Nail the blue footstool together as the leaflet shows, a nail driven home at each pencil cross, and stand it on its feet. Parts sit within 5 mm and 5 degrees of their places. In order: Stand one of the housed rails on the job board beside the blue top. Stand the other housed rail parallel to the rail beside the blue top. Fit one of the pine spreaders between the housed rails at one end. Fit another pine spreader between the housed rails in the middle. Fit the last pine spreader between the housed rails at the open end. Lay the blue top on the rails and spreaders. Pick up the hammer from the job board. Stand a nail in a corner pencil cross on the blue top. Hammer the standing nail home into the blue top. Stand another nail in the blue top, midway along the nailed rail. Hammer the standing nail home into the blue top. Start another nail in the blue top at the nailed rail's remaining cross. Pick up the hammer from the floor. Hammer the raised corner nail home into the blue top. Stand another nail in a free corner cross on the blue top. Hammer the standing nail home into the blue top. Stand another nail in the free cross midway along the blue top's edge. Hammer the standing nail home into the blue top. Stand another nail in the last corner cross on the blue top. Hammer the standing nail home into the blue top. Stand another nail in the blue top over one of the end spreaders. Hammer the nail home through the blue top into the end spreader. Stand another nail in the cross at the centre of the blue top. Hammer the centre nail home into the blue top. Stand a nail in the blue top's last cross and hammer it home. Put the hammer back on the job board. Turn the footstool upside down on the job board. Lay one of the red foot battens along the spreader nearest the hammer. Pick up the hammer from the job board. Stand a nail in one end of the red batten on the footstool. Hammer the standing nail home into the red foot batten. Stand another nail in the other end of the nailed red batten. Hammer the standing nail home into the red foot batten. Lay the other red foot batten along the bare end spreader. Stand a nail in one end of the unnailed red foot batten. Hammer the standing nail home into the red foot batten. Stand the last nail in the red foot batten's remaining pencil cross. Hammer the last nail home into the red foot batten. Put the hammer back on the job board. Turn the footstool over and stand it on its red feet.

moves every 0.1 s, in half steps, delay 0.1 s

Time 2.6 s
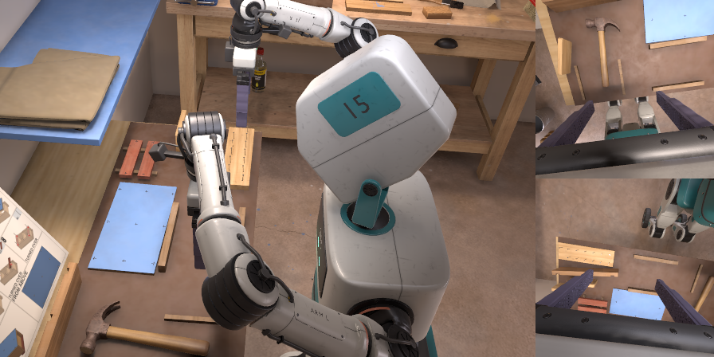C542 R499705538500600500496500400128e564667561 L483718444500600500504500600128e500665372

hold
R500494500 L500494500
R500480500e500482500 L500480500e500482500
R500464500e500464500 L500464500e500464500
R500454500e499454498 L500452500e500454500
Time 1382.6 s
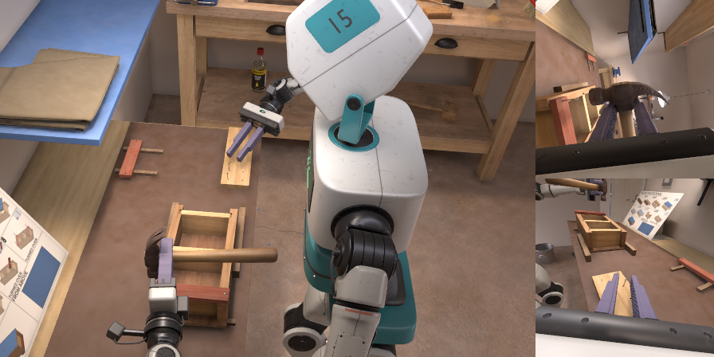C542 R493769570449534421416500555024e588702612 L464731452492495600500400495031e540748361

L526550550515500501500
L520558531509500501500
L511556509
L505538496
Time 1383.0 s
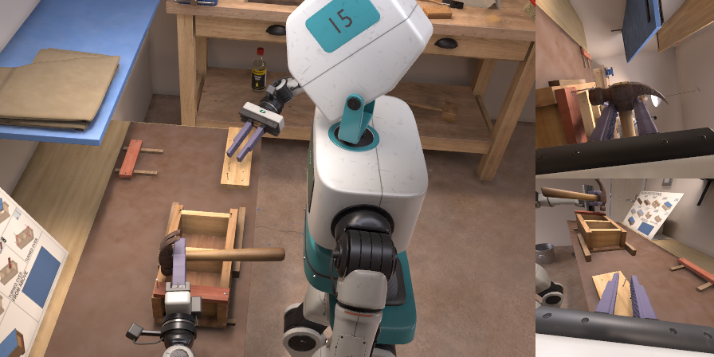C542 R493769570449534421416500555024e588702612 L468743459492488599501401488031e545757369

L501518491
L501504489
L499498490e499492490
L500488500
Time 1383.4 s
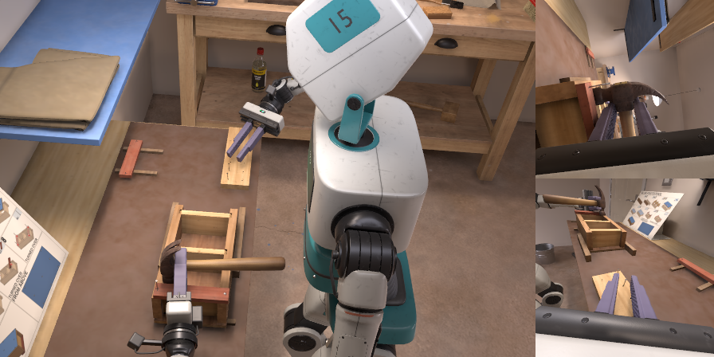C542 R493769570449534421416500555024e588702612 L468746457492488599501401488031e546757368

L499474509
L499450511
L497434503
L486438477494500500500
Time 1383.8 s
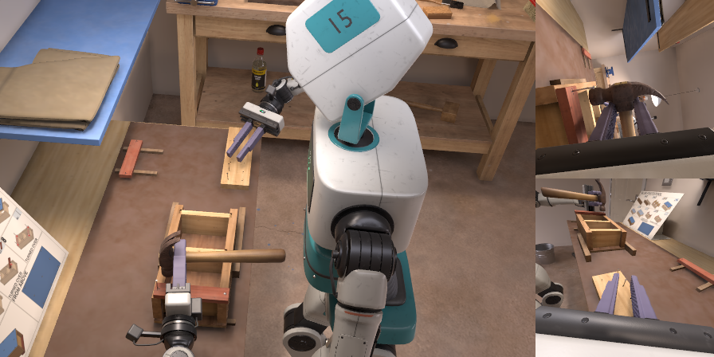C542 R493769570449534421416500555024e588702612 L468737459492489599501401489031e543754366

L477456453487500500500
L474472445485500499500
L477482453487500500500
L487490473492500501500
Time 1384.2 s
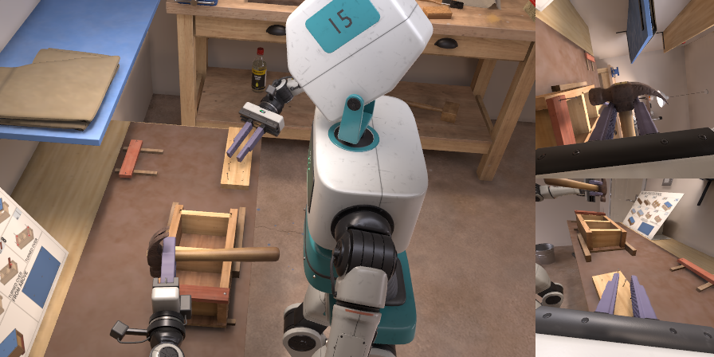C542 R493769570449534421416500555024e588702612 L463730448492499600500400499031e539746359

L495496491
hold
hold
hold
L500436500531502518500
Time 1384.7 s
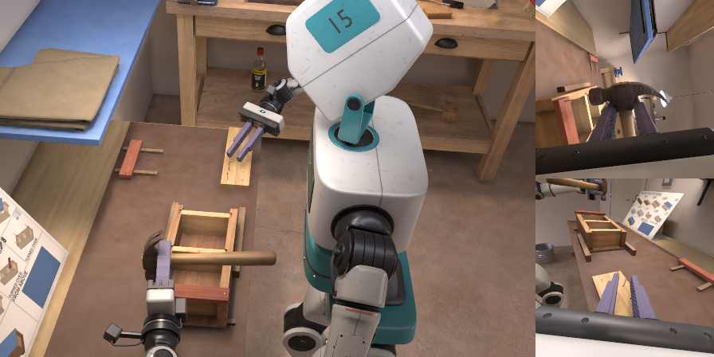C542 R493769570449534421416500555024e588702612 L462730447492500600500400500031e538745359

L502384499557502534500e488562561
L501414497543500524500
L499494503511500501500
L489642518471500463500
